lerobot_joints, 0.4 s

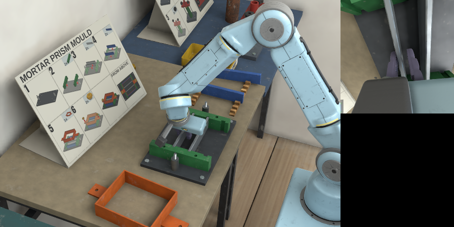R joints 13 33 26 112 -61 59 116, 524 -12 841, 1 -34 -94, -100 -1 0, 19. Torso joints 413. Camera 102 1130 1893, 29 -72 -63, -92 -39 2
{"j1.pos": 12.8, "j2.pos": 32.6, "j3.pos": 25.9, "j4.pos": 112.2, "j5.pos": -60.5, "j6.pos": 59.5, "j7.pos": 116.3, "grip.pos": 27, "t1.pos": 413.0}

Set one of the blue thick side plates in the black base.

{"j1.pos": 12.8, "j2.pos": 32.3, "j3.pos": 26.1, "j4.pos": 111.7, "j5.pos": -60.1, "j6.pos": 60.3, "j7.pos": 115.4, "grip.pos": 27, "t1.pos": 413.1}
